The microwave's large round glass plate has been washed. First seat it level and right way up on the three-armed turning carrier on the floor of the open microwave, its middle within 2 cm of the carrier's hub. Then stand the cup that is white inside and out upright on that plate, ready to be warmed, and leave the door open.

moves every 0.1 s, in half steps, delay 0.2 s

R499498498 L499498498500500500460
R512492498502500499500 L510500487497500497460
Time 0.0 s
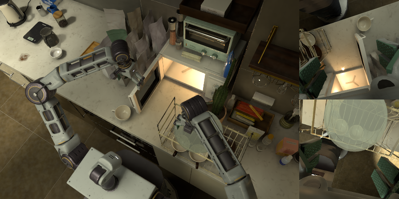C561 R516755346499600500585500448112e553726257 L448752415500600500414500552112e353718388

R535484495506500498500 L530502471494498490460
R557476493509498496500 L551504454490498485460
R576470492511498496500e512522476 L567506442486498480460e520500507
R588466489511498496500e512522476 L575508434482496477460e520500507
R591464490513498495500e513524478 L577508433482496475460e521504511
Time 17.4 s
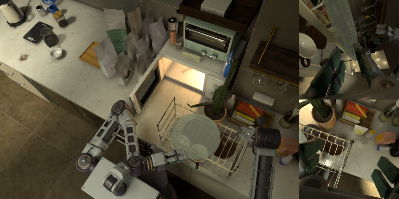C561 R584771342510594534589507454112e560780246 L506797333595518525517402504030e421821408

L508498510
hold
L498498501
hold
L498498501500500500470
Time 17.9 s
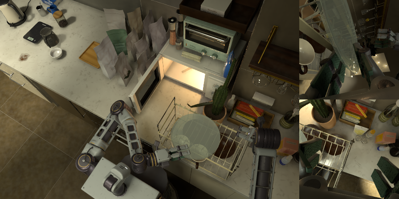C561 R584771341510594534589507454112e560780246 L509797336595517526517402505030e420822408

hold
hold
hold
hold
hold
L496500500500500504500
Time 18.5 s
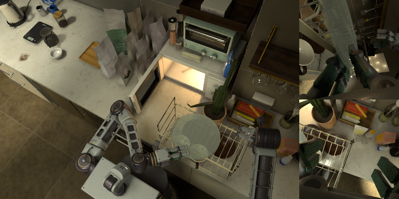C561 R584771342510594534589507454112e560780246 L509797337595516526515401505010e419822408

hold
hold
R497494499 L497498499
R497486499e501490502 L497492499e504490499
R496476500e501478502 L497480499e502480499
R496466500e501468502 L496468500e502468499
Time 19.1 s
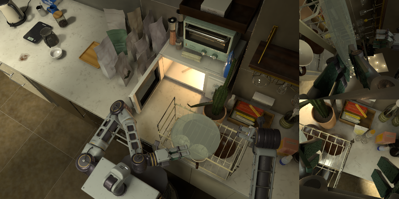C561 R584770341510594534589507454112e560779246 L509796337595515526515401504010e419821408

R496458500e501462504 L495456498e502462499
R495448498e500454504 L495446498e500456500
R495444498e498452507 L495440498e498452501
R495448498e498456507 L496442500e496454501
R497458499e501462504 L496452500506500493500e496460501
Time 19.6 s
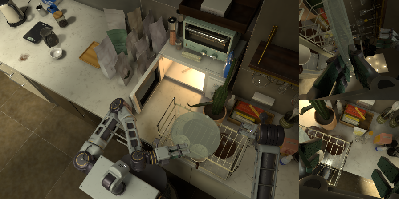C561 R584760341510594534589507454112e559768246 L509787337595520526519402506009e420810408

R497460499e501462502 L497456499e496462501
R497460499e501462502 L497458499e496462501
R495458498e501462504 L495456498e498462501
R495458498e501462504 L495456498e496462501
R496460500e501462504 L496458500e496462501
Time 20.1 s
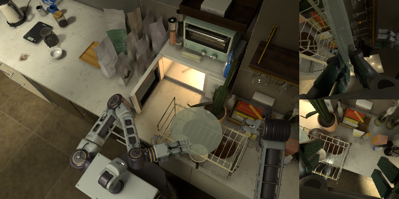C561 R584748341510594534589507454112e559757246 L509775337595518526517402505009e420799408

R496458500e501460504 L496456500e496462501
R496456500e501458504 L496452500e498458501
R495454498e501458504 L496452500e498456501
R497456497e501458504 L495454498505500496500e496458501
R497456499e501458504 L495456498e496458501
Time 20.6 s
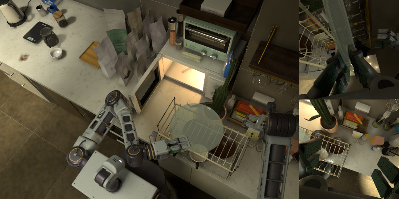C561 R584737342510594534589507455112e560746246 L509764337595518526517402505009e420788408

R496454500e500456504 L497454499e496458501
R496456500e500458504 L497454499e498460501
R496460500e501462504 L496456500e498462501
R495458498e501462504 L496456500e496462501
R495456498e501460504 L496456500e496460501
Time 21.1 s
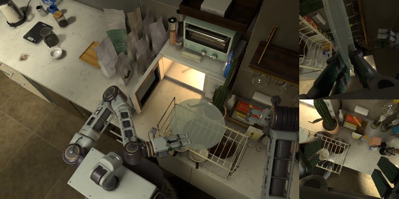C561 R584726342510594534589507454112e559735246 L509753337595517526517402505009e420777408

R495460498e501460502 L495458498e496460501
R496466500e502464499 L495464498e496464501
R496476500e504474500 L496474500e494474502
R497488499 Le494488502
hold
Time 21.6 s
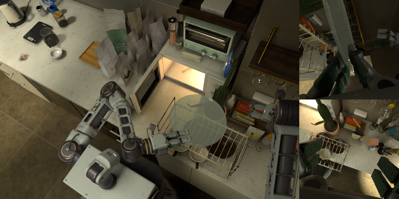C561 R584716341510594534589507455112e560725246 L509743336595517526517401505009e420767408

R496496500
hold
hold
L484482519
R495494498 L474470542
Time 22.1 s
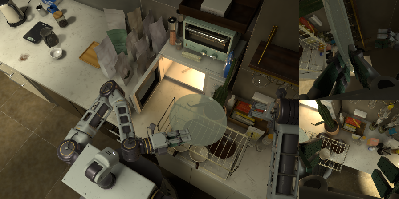C561 R584716342510594534589507454112e560725245 L509743337595517526517402505009e420767408

L465460565
L461456577
L457454583504498494500
L457456581
L457462583
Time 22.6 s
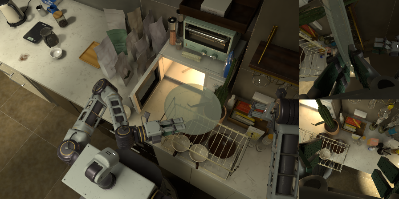C561 R584716342510594534589507455112e560725245 L502735352595518525517402505009e402771416

L458470585505500496500
L457484588
L456496590502500495500
L455510588502500495500
L458522585503500497500e404554484
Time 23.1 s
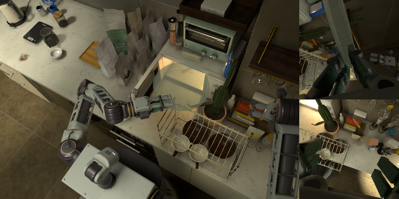C561 R584716341510594534589507454112e560725245 L492729376596516524516401504009e375779419

L461532582503502497500
L465540580
L470546576
L476554570504496499500
L485564562
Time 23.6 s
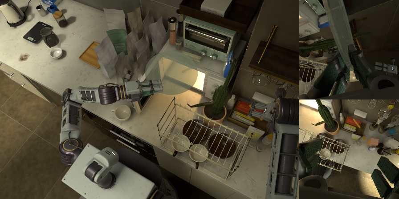C561 R584716342510594534589507455112e560725245 L482739399597515521515401504009e348791412

L493570554502494499500
L501574547502492499500
L507574540502492499500
L511576534501492497500
L512578530503492497500
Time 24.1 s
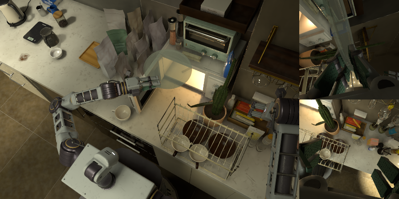C561 R584716342510594534589507455112e560725245 L480759415595515525515401504009e336798404

L515580526504492499500
L514578525502490499500
L514578520502486499500e521558477
L516578513502484499500e529570469
L517576504501482497500e536580460
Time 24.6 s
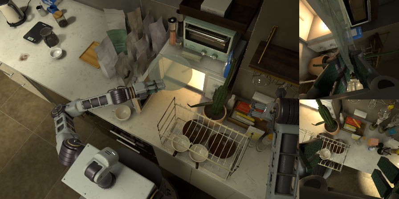C561 R584716342510594534589507454112e560725245 L484782423593515534514401505009e338811398

L514574499503478497500e541584450
L516574496504476499500e545582444
L518572497502478499500e548576441
L523570504501480497500e547564445
L525566514501482497500e546552454
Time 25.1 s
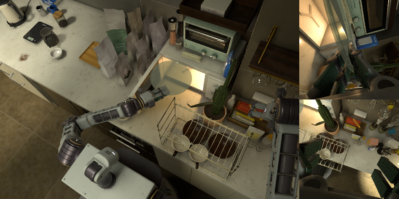C561 R584716341510594534589507454112e560725245 L489804425583515553513401508009e349833384

L527558524502488499500e545538465
L529552531503490501500e543526477
L529548536503490501500e545518483
L529546536502492499500e544516485
L529546536502492499500e544516487
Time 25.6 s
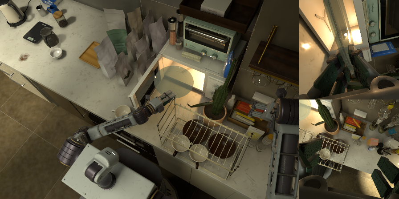C561 R584716342510594534589507454112e560725245 L498823431575516564512401510009e361843375

L526542535502492499500e545514489
L522532528502494499500e539510491
L515520522503494501500e532506494
L506506510e520502496
Le508500499
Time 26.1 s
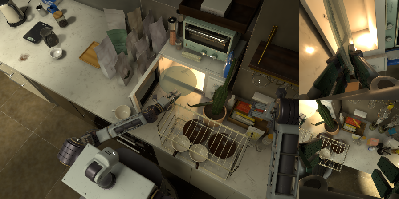C561 R584716342510594534589507454112e560725245 L505836440570517569512402513009e371846372

Le504500499
Le504502499
L497494499506502498500e504502499
Le504500500
L500494504e509500501
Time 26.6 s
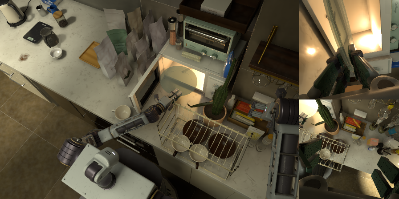C561 R584716341510594534589507454112e560725245 L506837441569518570512402513009e371846372

L511498522504498500500e527498504
L524506540503496501500e545496510
L536510555502494499500e561492513
L539512562504492499500e568490514
L539512562504492500500e570486514
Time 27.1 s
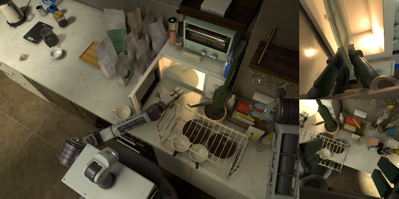C561 R584716341510594534589507454112e560725245 L510839447569518571513402513009e379845374

L538512560503492501500e572482513
L538508558502492499500e572478513
L536508555503494501500e570474514
L536508553503494501500e568472514
L533506552503494501500e569468512
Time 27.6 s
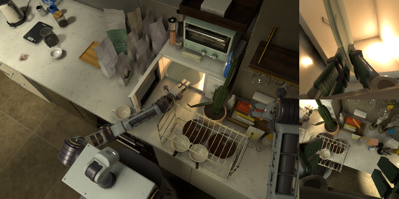C561 R584716342510594534589507454112e560725245 L522844464563519575512402515009e396840379

L533506552501494502500e571464511
L532504550e574458514
L532504548502494499500e573452510
L528504545503494501500e575444510
L522508528503496501500e562452506
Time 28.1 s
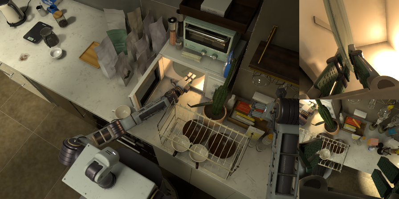C561 R584716342510594534589507454112e560725245 L534849481559521578512402517009e414830382

L510514515e543466500
L500514504e527480498
L495510498e516486498
L494500496e511490500
L493494494503500501500e506494500
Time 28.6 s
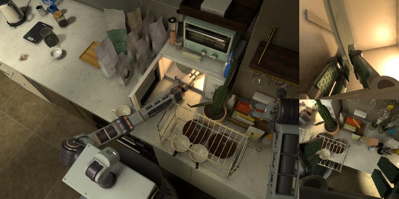C561 R584716342510594534589507454112e560725245 L538854486558522579513402518009e423822383

Le504496500
L492490497
hold
hold
L490492495
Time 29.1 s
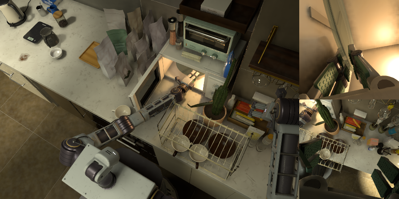C561 R584716341510594534589507454112e560725245 L538855486557523579513403518009e424822383

L485494495
L486494497
hold
hold
hold
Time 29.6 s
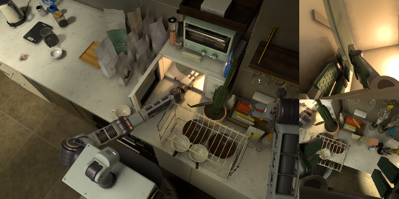C561 R584716341510594534589507454112e560725245 L537855486558522579513402518009e422823382

hold
hold
L492488497
L492486495
L494488496503500501500
L494490496
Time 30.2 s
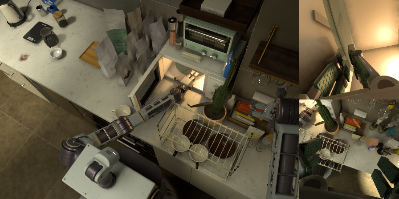C561 R584716342510594534589507454112e560725245 L536855486558523579513403518009e422824382

hold
L494490496504500499513
L493490498498500501500
L492490497497500503500
L492494497495500504500
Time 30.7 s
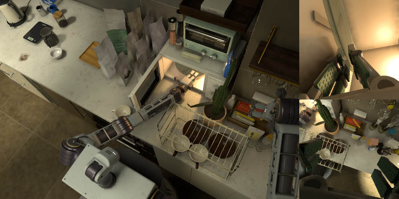C561 R584716342510594534589507454112e560725245 L536855486557523579513403519012e422824383

L495498498493500505500
L496494500494500507500
L495494498496500506500
L495494498495500504500
L495496498493500505500
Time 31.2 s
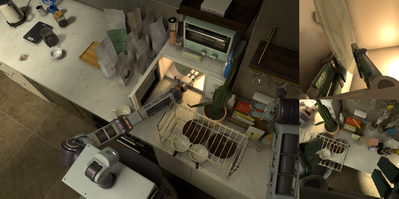C561 R584716341510594534589507454112e560725245 L536854486556530577518405524023e421823384

L494494496493500505500
L493496492493500505500
L486496482495500504500
L478494472
L472496468
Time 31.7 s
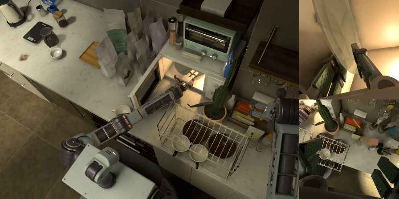C561 R584716342510594534589507454112e560725245 L535854485555537575522407530023e419824385

L472494466
L472494468
L474496467
L474494467503500501500
L474490467508502505500
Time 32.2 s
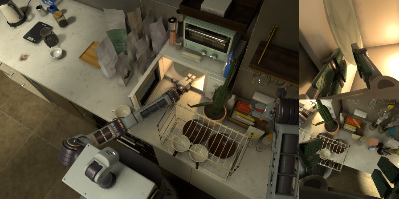C561 R584716341510594534589507455112e560725245 L529854476555538575522407530023e409833382

L476486473515506511500
L479486478521510515500
L483484483524510518500
L485484484525510520500
L485480484524510518500e479504506
